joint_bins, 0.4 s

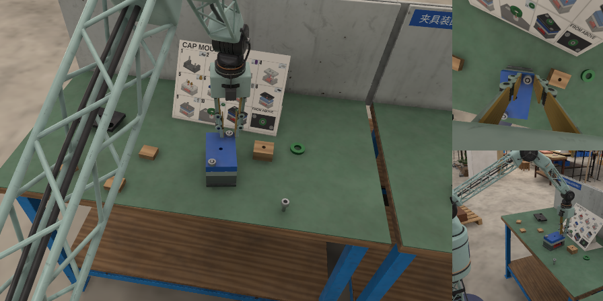R joints 10 53 85 -1 41 -19, 911 -154 122, 1 -2 -100, 19 -98 2, 37. Torso joints 253. Base. Camera 10 -265 943, 69 9 -71, 15 -99 2

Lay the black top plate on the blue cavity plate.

122 122 128 128 134 124 112 128 128 128 128
